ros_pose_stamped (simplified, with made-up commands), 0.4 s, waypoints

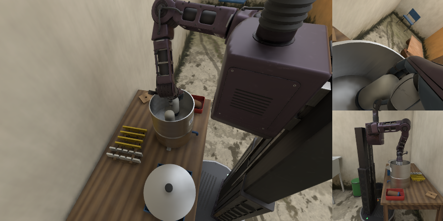R 345 -123 221, 0 0 -100, 16 -99 0, 41, tips 13 14 104, 18 67 105, 3 67 105, -11 63 102, -23 65 92. Base. Camera 70 342 810, 37 -52 -77, -87 -49 -8
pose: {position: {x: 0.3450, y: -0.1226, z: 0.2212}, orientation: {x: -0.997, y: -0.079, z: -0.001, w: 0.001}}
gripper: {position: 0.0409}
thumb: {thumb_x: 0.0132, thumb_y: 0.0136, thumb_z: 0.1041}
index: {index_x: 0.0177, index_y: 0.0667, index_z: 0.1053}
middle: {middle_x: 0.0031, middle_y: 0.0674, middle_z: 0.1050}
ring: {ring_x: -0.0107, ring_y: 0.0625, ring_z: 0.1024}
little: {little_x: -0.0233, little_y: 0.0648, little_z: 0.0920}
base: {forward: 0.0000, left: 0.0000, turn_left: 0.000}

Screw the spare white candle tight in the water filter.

pose: {position: {x: 0.3445, y: -0.1258, z: 0.2213}, orientation: {x: -0.952, y: 0.305, z: -0.001, w: 0.000}}
gripper: {position: 0.0259}
thumb: {thumb_x: 0.0158, thumb_y: 0.0424, thumb_z: 0.0963}
index: {index_x: 0.0175, index_y: 0.0498, index_z: 0.1019}
middle: {middle_x: 0.0039, middle_y: 0.0564, middle_z: 0.1026}
ring: {ring_x: -0.0108, ring_y: 0.0614, ring_z: 0.1024}
little: {little_x: -0.0233, little_y: 0.0618, little_z: 0.0920}
